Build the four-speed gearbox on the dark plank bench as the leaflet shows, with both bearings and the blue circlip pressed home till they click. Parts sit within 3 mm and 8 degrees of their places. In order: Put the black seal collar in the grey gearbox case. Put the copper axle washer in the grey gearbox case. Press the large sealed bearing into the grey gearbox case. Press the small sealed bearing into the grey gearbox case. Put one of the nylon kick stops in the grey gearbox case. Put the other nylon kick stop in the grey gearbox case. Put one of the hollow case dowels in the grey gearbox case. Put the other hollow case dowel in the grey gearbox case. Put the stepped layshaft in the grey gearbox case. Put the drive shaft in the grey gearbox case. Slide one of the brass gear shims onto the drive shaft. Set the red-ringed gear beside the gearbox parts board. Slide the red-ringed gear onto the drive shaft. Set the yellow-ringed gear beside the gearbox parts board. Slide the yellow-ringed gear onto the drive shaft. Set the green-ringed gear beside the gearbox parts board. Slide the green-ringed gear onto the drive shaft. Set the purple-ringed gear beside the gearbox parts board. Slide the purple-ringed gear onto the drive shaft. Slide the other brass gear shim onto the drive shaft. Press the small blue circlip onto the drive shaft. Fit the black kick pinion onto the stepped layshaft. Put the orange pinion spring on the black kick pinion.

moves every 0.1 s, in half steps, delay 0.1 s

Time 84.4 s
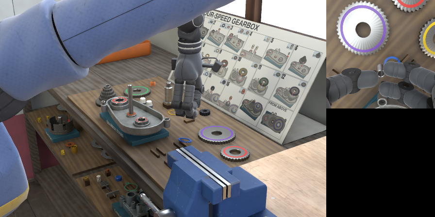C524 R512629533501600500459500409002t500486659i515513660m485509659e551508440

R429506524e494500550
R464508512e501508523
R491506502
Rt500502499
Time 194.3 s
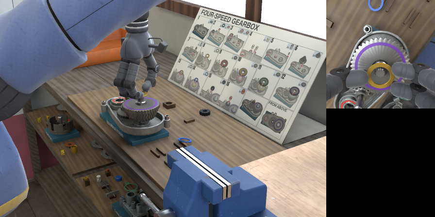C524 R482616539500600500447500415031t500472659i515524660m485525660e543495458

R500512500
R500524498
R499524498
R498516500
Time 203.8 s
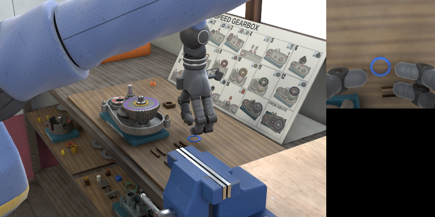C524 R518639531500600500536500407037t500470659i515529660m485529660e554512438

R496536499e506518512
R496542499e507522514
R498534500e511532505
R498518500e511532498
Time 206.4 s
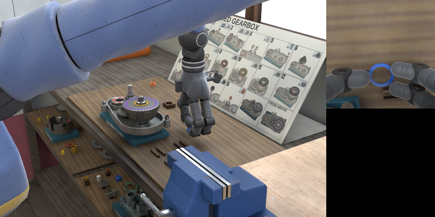C524 R517639531500600501533500406027t500474658i515524660m485524660e555515438

R421396521498558500500e474438525
R400412526498566500500e471442547
R387430527498566501500e469450561
R385442529500564502500e470456565
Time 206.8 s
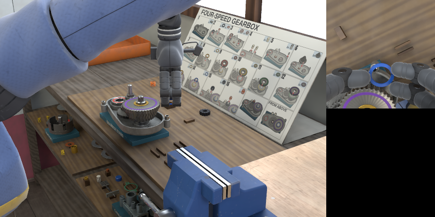C524 R500619535501600501492501400027t500474658i515524660m485524660e549503443

R404476523500550502500e479478563
R428510516500534502500
R461520507500518502500
R485506505
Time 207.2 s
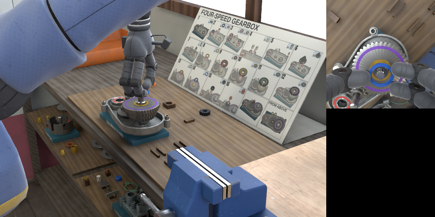C524 R482616539501600500460501408027t500474658i515524660m485524660e544496456

hold
R496498499500500502500
hold
R496510501
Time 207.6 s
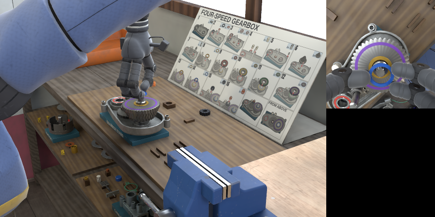C524 R482616539500600500459500409027t500474658i515524660m485524660e544497458

R496522501
R498528500
R498524500
R498514500
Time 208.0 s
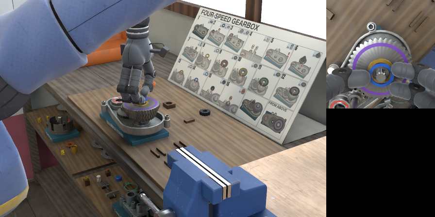C524 R482621539500600500459500409027t500474658i515524660m485524660e545499460

R496504499
Rt500506497i500495498m500496498
Rt500506498
hold
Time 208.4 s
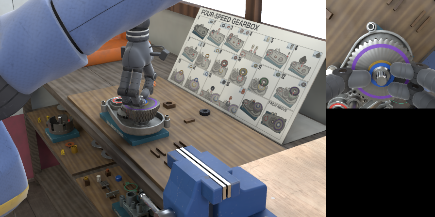C524 R482622540500600500459500409024t500475658i515522660m485521659e545501460

R496504499m500496499
R496510499
R498514500
R498518500t500503499i500497500m500499500
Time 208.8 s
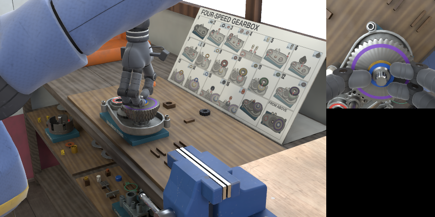C524 R482623539500600500459500409023t500476658i515522659m485521659e545501461

R498518500
hold
R496510499
R496504499e499500498
R496498499
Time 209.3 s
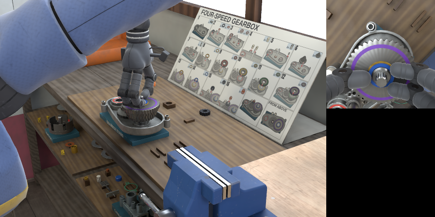C524 R482623540500600500459500409024t500475657i515522658m485521658e546502461

R496492499
R496490499
R496490499
hold
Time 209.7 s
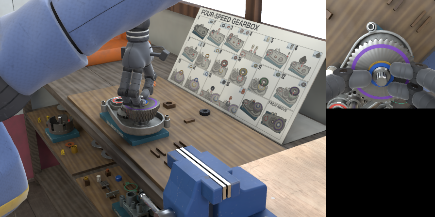C524 R482623540500600500459500409023t500476658i515522660m485521660e545500460

hold
Rt500501499i500498499
Rt500501500i500500499m500500499
Rt500499500i500502500m500502500
Rt500497500i500503500m500503500
Rt500495500i500505500m500505500
Rt500494500i500505500m500505500
Rt500495500i500504500
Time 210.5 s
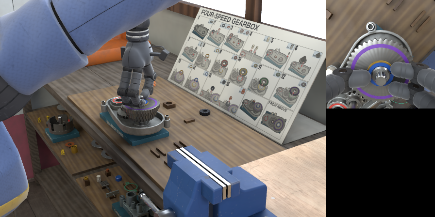C524 R482622539500600500459500409027t500474659i515524660m485523660e545500460

Rt500498500m500503500
hold
Rt500501500
R500484500
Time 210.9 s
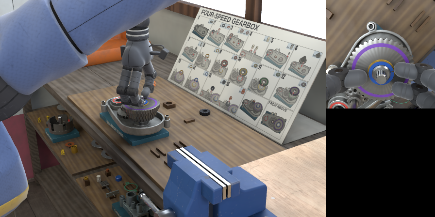C524 R482622540500600500459500409035t500470659i515528660m485527660e545500460

R505456503
R526442520500504500500
R563454546500508500500e497488485
R592482565500512500500e500502502
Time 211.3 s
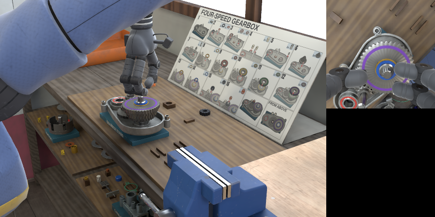C524 R486613542500600500457500409035t500471659i515528660m485528660e544497457

R604510574500516498500
R606530574500518498500
R606540574500518498500e510536537
R603548571501516496500e507536543
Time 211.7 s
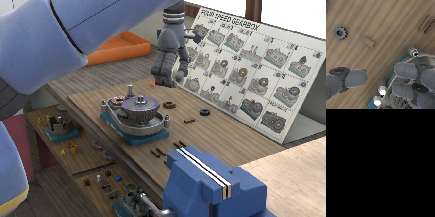C524 R508616558498600499447499415035t500471659i515528660m485528660e545500460

R595560567501516496500e508544547
R578574555503514497500e510552543
R553582535503510497500
R526568518503506497500
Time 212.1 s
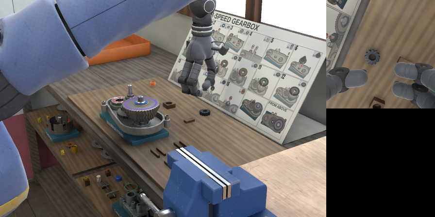C524 R527630571499600499438498421035t500471659i515528660m485528660e546508470

R507536506
hold
hold
hold
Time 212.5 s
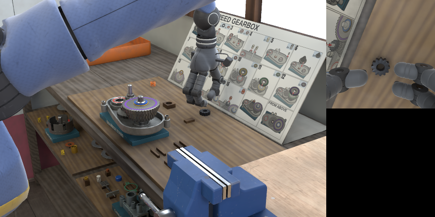C524 R529637572499600500437499422035t500471659i515528660m485528660e548514472

hold
hold
R498500501
hold
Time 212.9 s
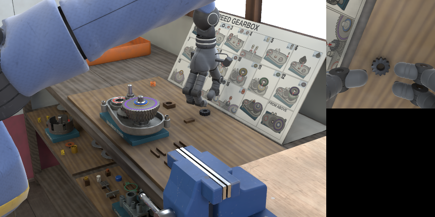C524 R529637572500600500437500422035t500471659i515528660m485528660e548514472

hold
hold
R497514497t500501499i500499499m500499499
R497532497t500503499i500497499m500497499
R499540498t500502499i500499499m500499499
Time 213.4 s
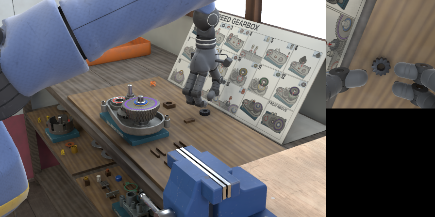C524 R529639572500600500437500422034t500471659i515528660m485528660e548515473

R498532500t500503499i500498499m500498499
R498516500t500505498i500496499m500496499
Rt500505498i500496499m500496499
Rt500498501i500501501m500501501
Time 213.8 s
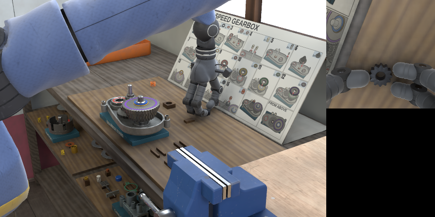C524 R529646572500600500437500422028t500474657i515525659m485525659e549519474

Rt500497502i500502501m500502501
hold
hold
Rt500506500i500496500m500496500
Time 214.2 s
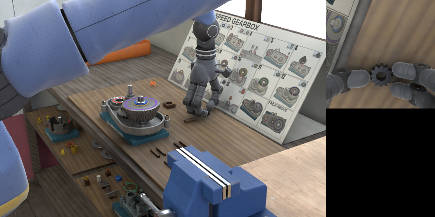C524 R529646572500600500437500422029t500474658i515525660m485525660e549519474

hold
Ri500495500m500495500
Rt500498500i500495500m500495500
Rt500498500i500499500m500499500
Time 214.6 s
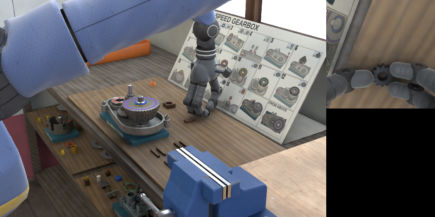C524 R529646572500600500437500422021t500479659i515522660m485522660e549519474

Rt500501499i500499499m500499499
Rt500505497i500499498m500499498
Ri500497498m500497498
R494486499t500505498i500495498m500495498
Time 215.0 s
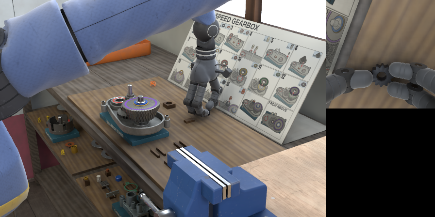C524 R529646572500600500437500422020t500478657i515521659m485521659e549519474

R492464498e495480497
R477438493
R454418485t500505498
R429416477
